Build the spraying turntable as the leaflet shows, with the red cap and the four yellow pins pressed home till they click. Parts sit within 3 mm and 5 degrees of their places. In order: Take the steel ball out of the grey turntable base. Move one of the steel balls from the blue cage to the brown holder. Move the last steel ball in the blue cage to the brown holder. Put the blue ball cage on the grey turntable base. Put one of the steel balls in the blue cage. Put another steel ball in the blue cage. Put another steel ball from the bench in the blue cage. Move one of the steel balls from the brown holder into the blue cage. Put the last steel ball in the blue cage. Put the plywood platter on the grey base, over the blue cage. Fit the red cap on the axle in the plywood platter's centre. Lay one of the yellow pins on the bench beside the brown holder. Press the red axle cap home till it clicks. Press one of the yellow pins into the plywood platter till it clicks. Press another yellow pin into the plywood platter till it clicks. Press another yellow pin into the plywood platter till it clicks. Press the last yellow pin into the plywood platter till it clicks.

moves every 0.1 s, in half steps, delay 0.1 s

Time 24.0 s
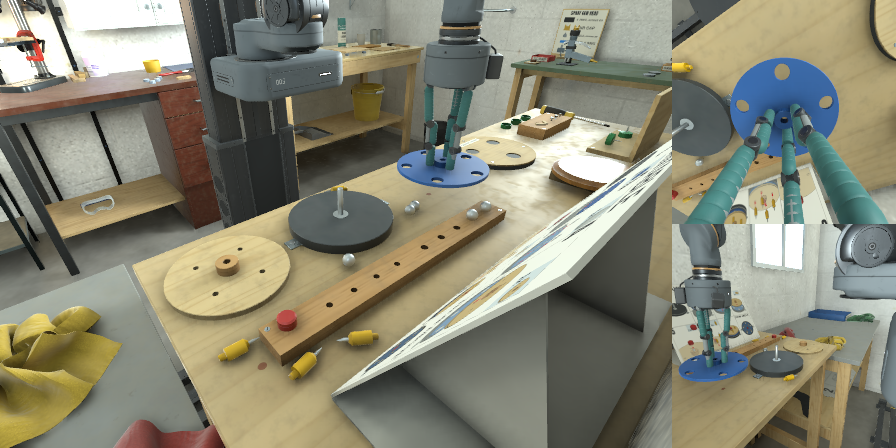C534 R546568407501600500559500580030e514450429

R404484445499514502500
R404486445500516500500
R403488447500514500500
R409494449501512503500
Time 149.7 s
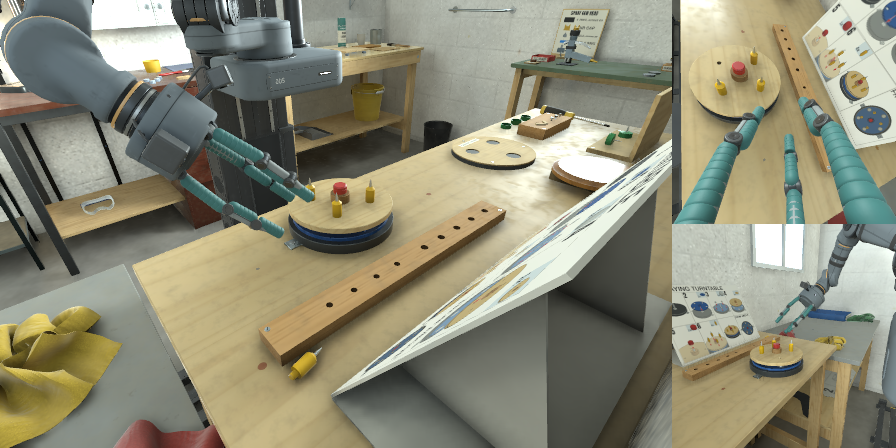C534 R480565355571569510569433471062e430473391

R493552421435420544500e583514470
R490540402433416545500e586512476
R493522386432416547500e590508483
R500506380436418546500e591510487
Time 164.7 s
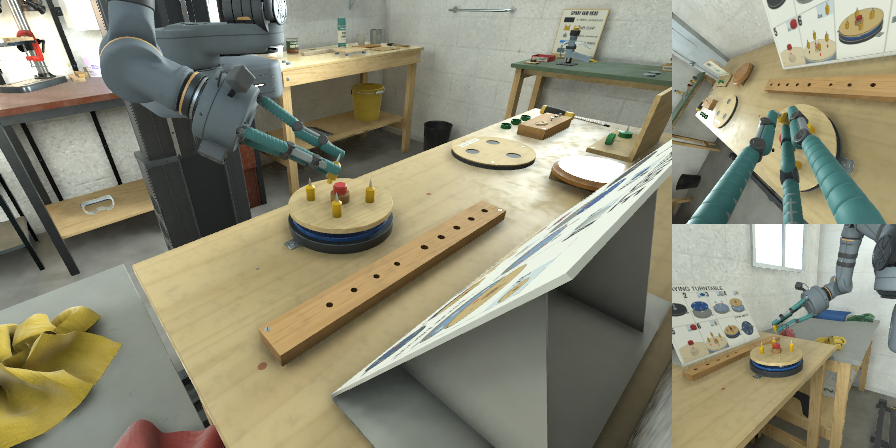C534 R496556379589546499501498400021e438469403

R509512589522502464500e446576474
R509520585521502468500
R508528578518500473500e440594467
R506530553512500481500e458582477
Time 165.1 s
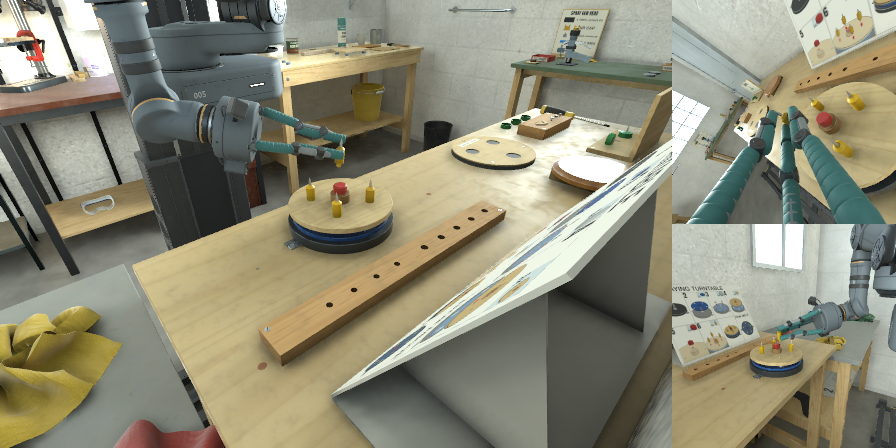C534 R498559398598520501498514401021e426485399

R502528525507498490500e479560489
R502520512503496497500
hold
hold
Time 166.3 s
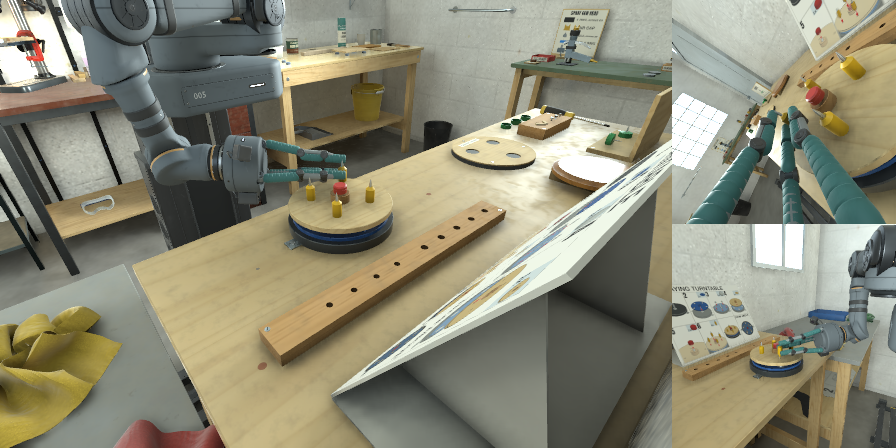C534 R498570400599510503501521402021e421504392

R500510500
R500506500
R500504500
hold
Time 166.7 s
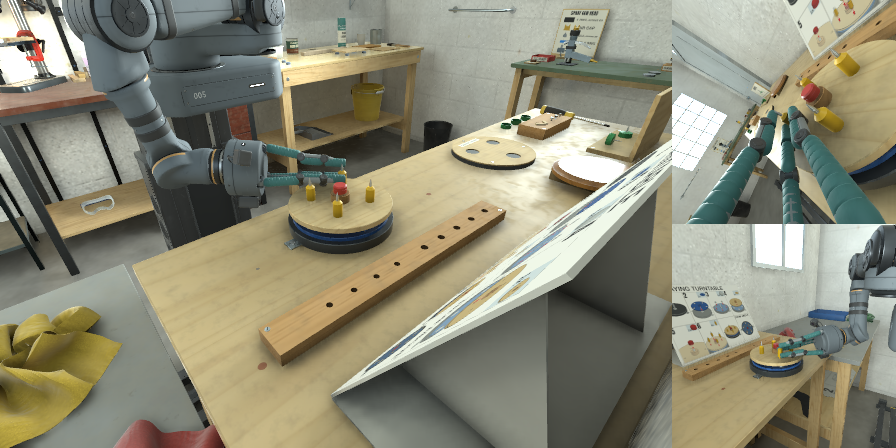C534 R498571400600510502500521402021e421506392

hold
R500506500
R500508500
R502510501
R502510501
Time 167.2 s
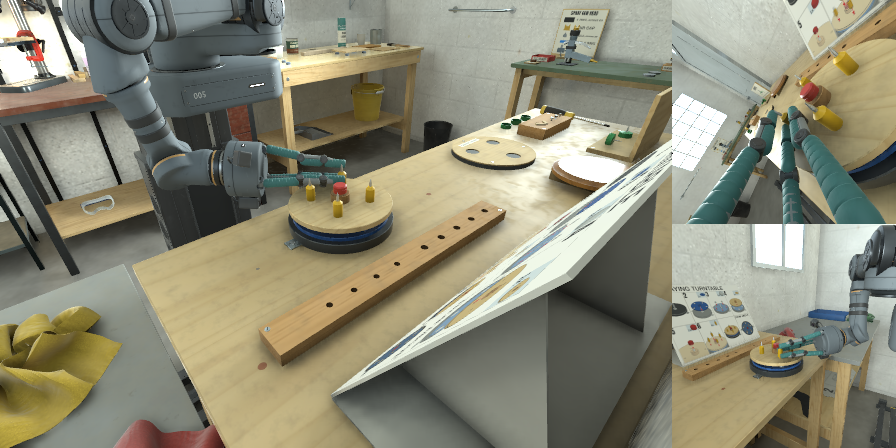C534 R498572400600509502500521402021e421507392

hold
hold
hold
hold
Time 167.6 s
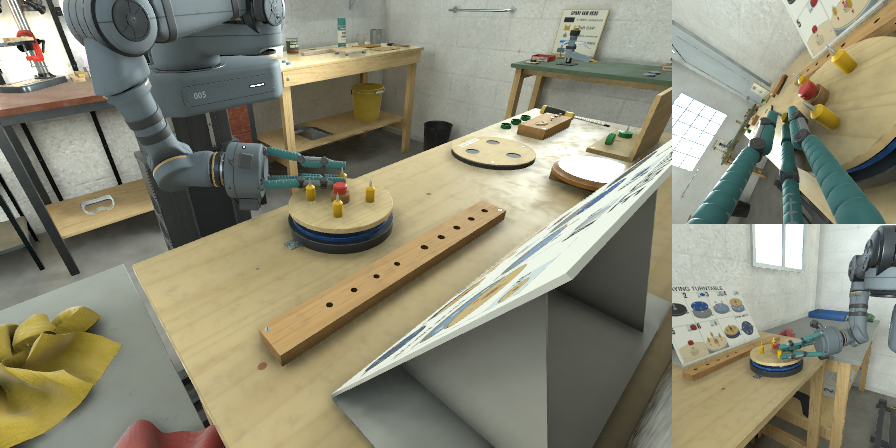C534 R498573400600510502500521402021e421507392

R500502500
R500500500
R500498500
R502496501
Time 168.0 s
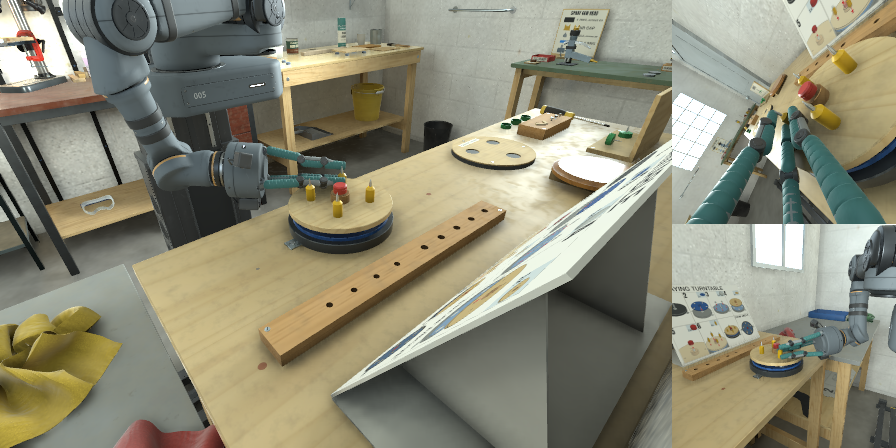C534 R498573400599510502500521402021e421507392

hold
R500498500
hold
hold
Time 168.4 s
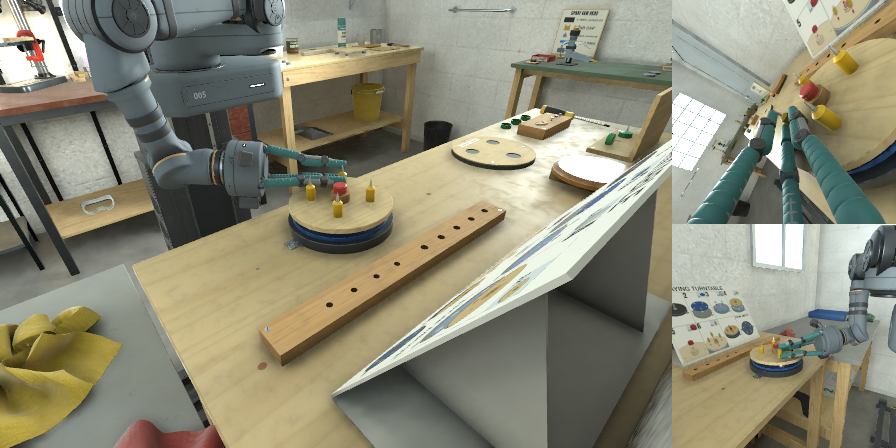C534 R498572400599510502500521402021e421506392

hold
R500498500
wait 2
R500500500
R500502500499500497510
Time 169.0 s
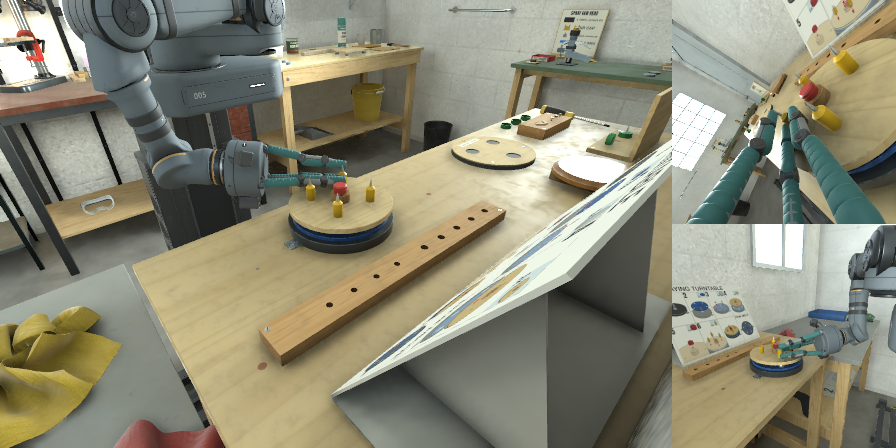C534 R498572400599511503500521402021e421506392

R500502500498500499506
R500500500500500500500
hold
R499498502
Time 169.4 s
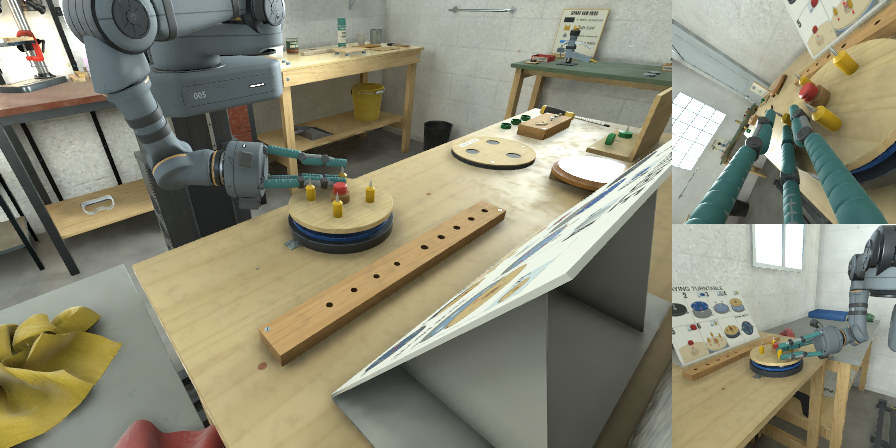C534 R498572400599510502500520402027e421507392

hold
R500500500
hold
hold
R487492499
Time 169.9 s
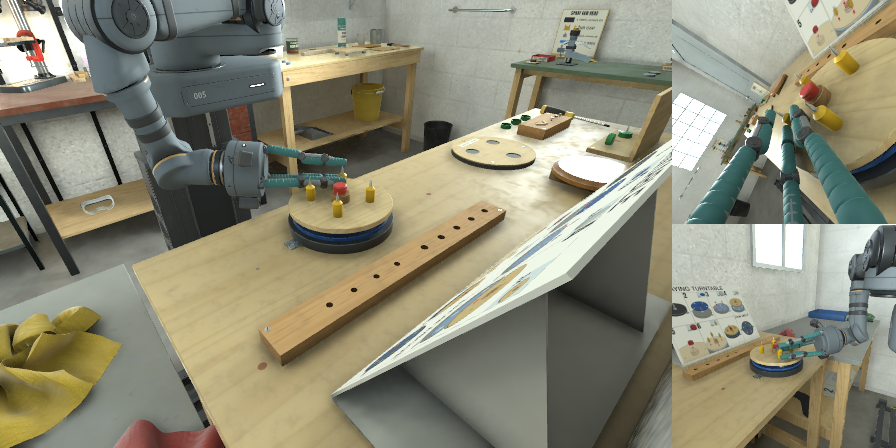C534 R498572400599510502500520402027e421507392

R476482500
R479472504500500504500
R495462511500500511540
R518448523498500519540
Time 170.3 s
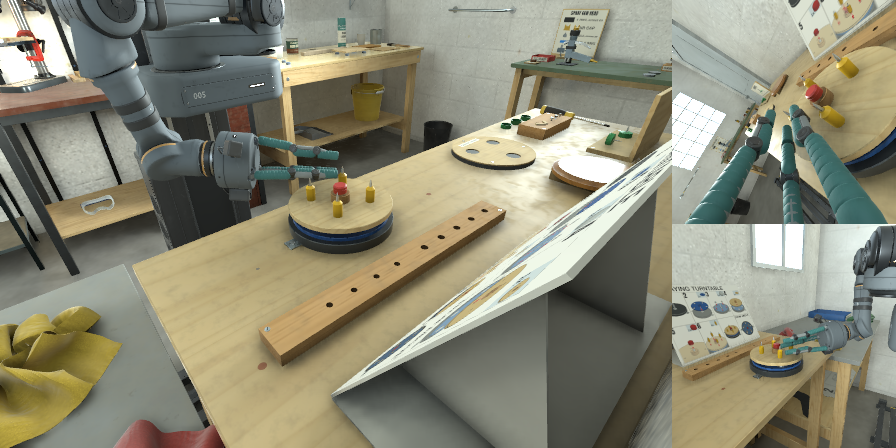C534 R494567400599513502499521402027e418502393

R539438536499498528540
R551436544501498533537
R554442545500500535500e606356583
R554452545499500532500e607378610
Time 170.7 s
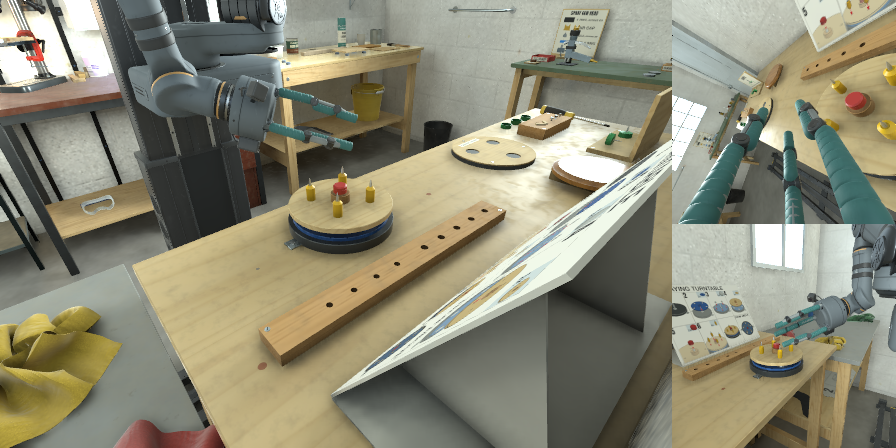C534 R503555408594535502495520402055e430474402

R553464543497500527500e595406613
R539484530499500517500e561450576
R521502516500500509500e529488534
R507506503
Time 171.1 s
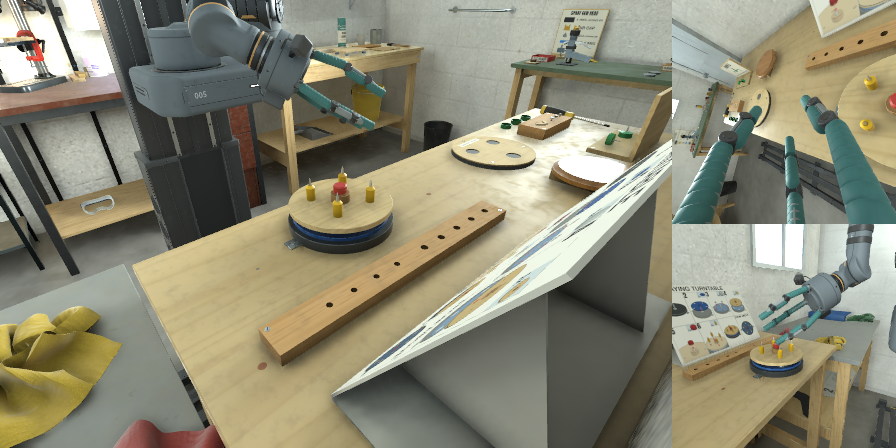C534 R513549417586551502492518402070e450453424

hold
R500500500
hold
hold
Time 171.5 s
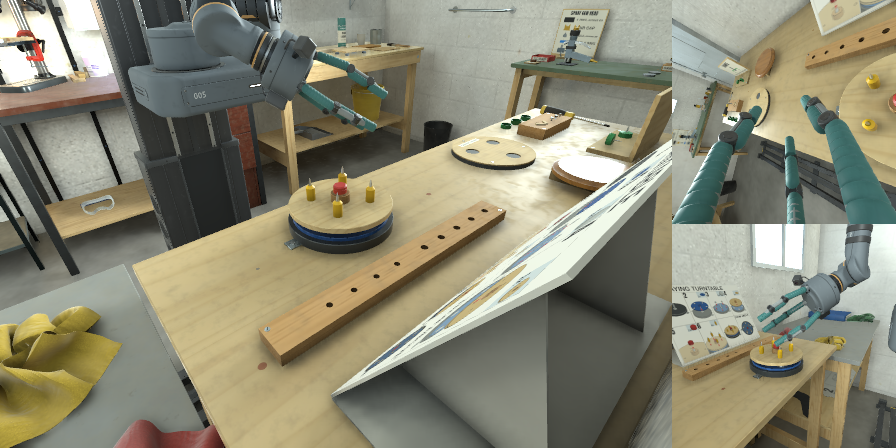C534 R514549417586552502492518402070e451453425

hold
hold
hold
hold
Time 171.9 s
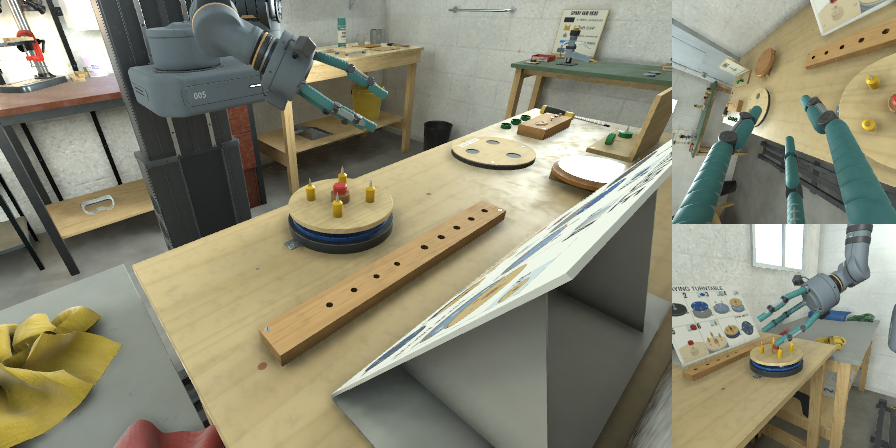C534 R514549417586551502492518402070e451453425

hold
hold
hold
hold
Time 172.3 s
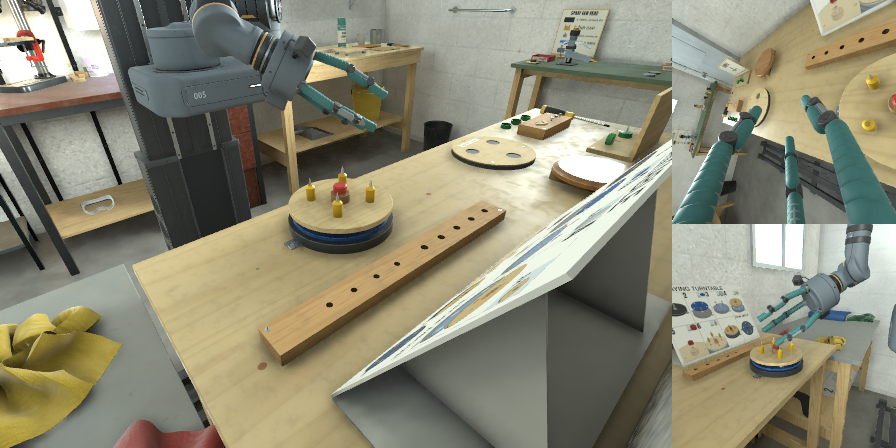C534 R514549417586551502492518402070e451453425

done
